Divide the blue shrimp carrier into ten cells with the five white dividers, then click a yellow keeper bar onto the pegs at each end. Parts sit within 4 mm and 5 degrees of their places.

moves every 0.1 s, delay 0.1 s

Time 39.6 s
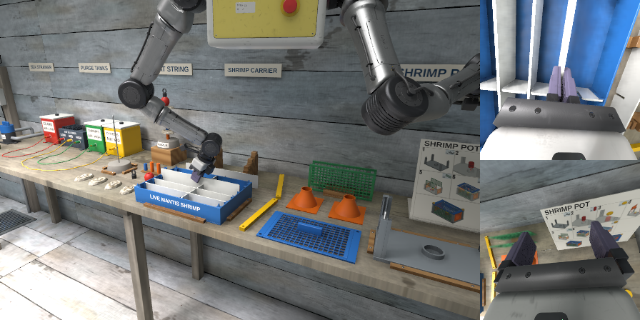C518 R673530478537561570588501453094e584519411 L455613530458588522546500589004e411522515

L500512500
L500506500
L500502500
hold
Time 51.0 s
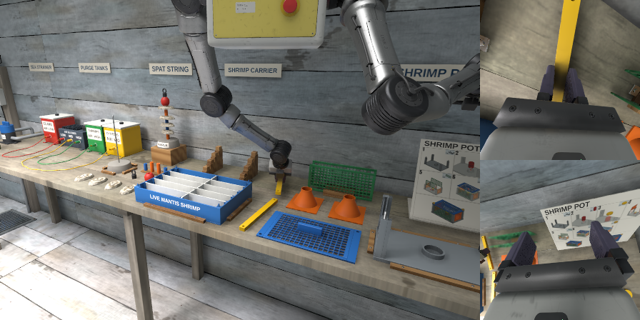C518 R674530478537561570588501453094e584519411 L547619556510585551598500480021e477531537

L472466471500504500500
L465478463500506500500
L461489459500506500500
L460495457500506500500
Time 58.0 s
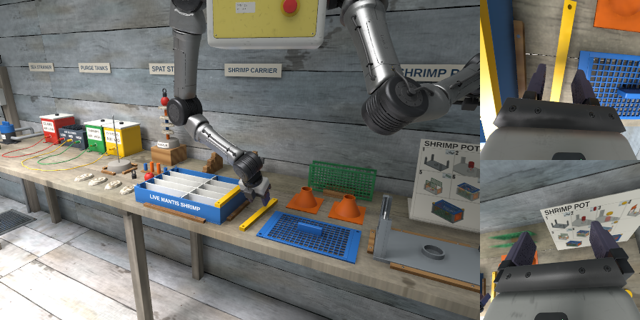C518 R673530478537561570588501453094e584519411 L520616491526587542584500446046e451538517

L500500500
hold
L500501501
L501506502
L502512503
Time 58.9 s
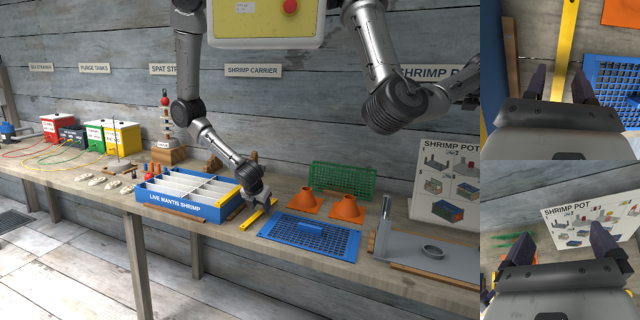C518 R673530478537561570588501453094e584519411 L521624493526587542584500446046e455539515

L501508502500500500460
L500502501500500500462
hold
L499500500
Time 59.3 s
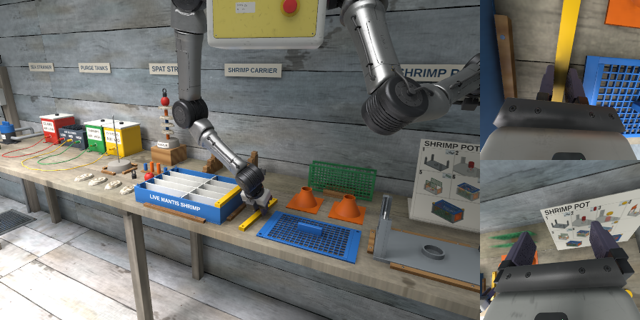C518 R673530478537561570588501453094e584519411 L522627493527587542584500446022e456539514

hold
L500499500
L500492500
L499483500
L495470502
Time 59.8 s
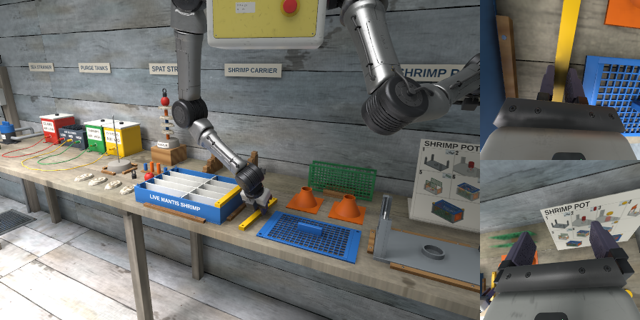C518 R673530478537561570588501453094e584519411 L522626493527587542584500446021e456539515

L490459505e478492520
L477459512500499500500e470488524
L465466519
L455478523500499500500
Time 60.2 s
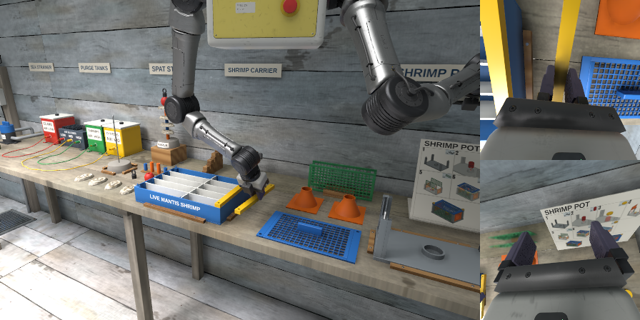C518 R674530478537561570588501453094e584519411 L517610496526587541585500447021e446536522

L451489525
L450496526501498500500
L449498527e460473515
L449498526500499500500e461470515
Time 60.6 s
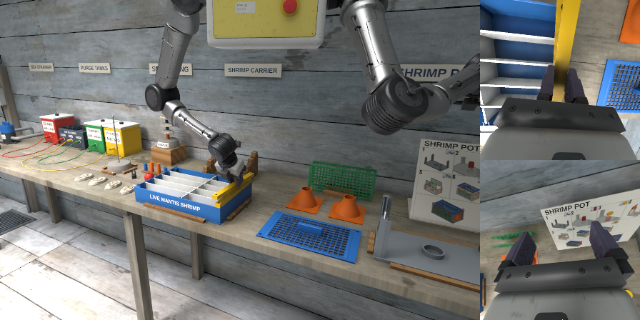C518 R673530478537561570588501453094e584519411 L496604506526587542586500448021e426526531

L450497526500499500500e462469511
L449497525500498500500e461468503
L449497526e459467495
L450498526500499500500
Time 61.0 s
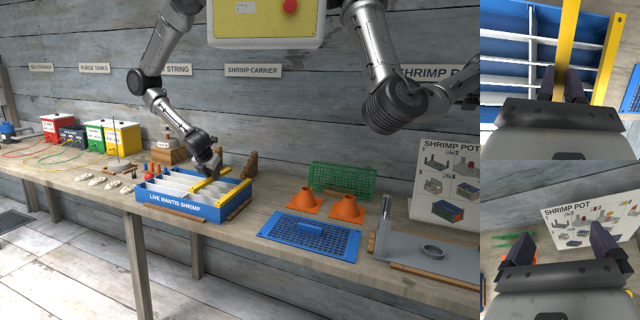C518 R673530478537561570588501453094e584519411 L476603516525587543586500450021e409512535

L450498526500499500500
L450497526500499500500
L449497526500499501500
L449497526500498501500
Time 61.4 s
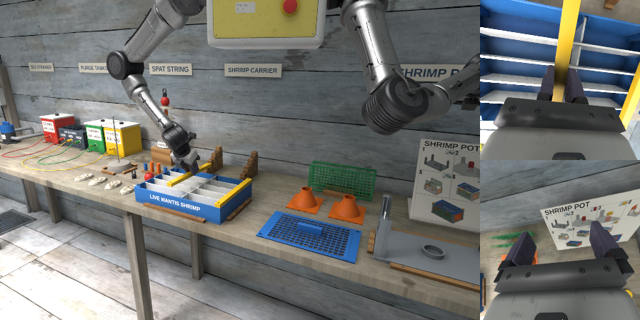C518 R674530478537561570588501453094e584519411 L454602528524587543587500451021e394497533

L450497526
L450497525500499500500e485475496
L451498525e489480497
L459502522500499500500
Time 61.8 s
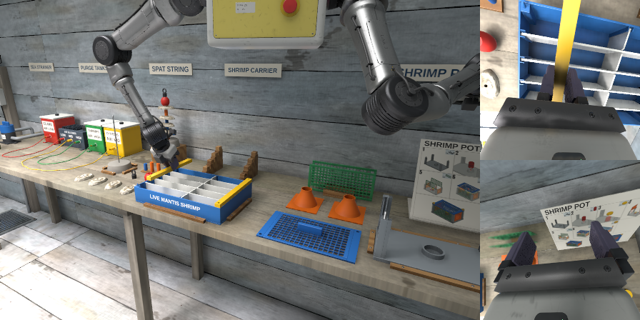C518 R673530478537561570588501453094e584519411 L429600540523587543588500453021e386485531

L469507515
L483512508501499500500
L494514503
L499510501
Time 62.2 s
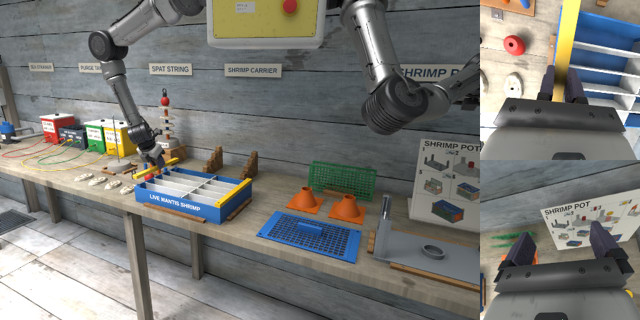C518 R673530478537561570588501453094e584519411 L415603547523587544589500454021e385483529

hold
L500500500
hold
hold
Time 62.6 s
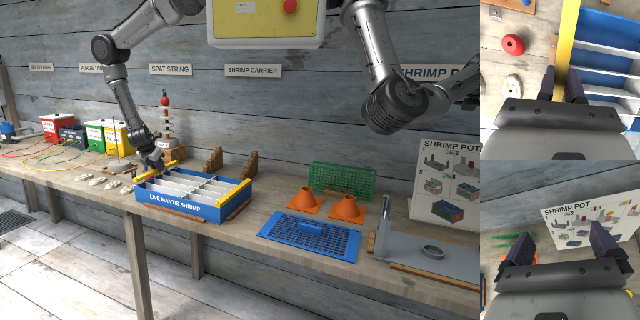C518 R673530478537561570588501453094e584519411 L414606548522587544589500454021e386486530

hold
L500502500
L501505501
L501507501
L500507500
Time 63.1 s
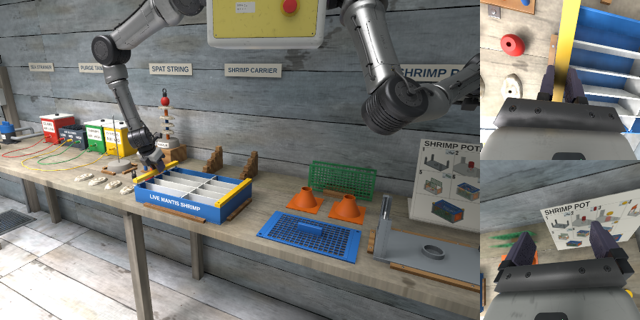C518 R673530478537561570588501453094e584519411 L414606548522587544589500454021e387487530

L500507500
L500507500
hold
hold
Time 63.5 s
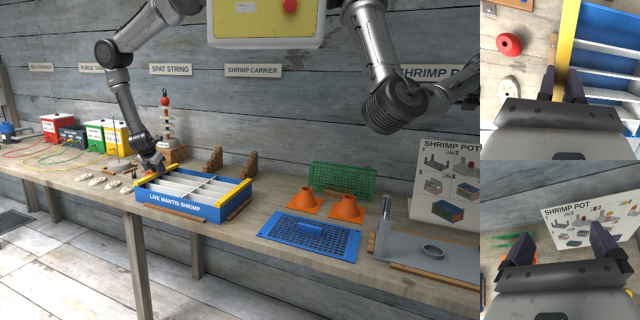C518 R673530478537561570588501453094e584519411 L415610548522587544589500454021e388490530

hold
hold
L500504500
L500508500
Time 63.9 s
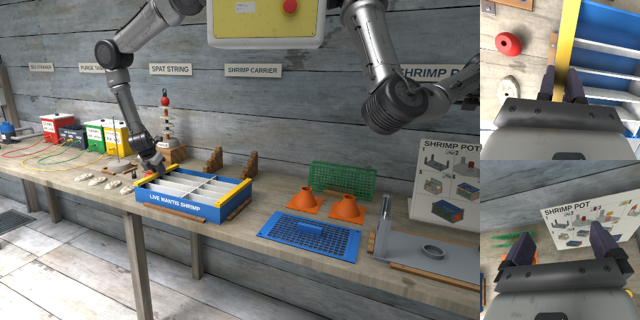C518 R673530478537561570588501453094e584519411 L415610548522587544589500454021e388490530

L500509500
L499511500
hold
hold
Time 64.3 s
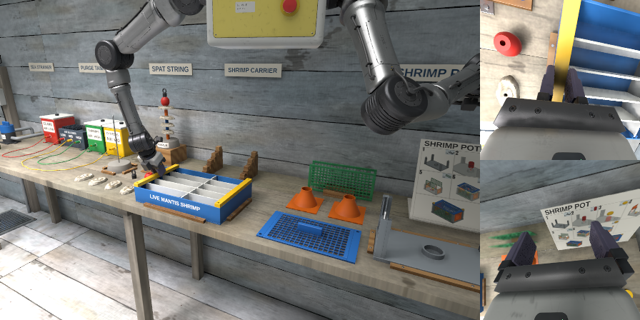C518 R673530478537561570588501453094e584519411 L415611548523587544589500454021e389491530

L499506500
L500502500
L499500500
L499498501
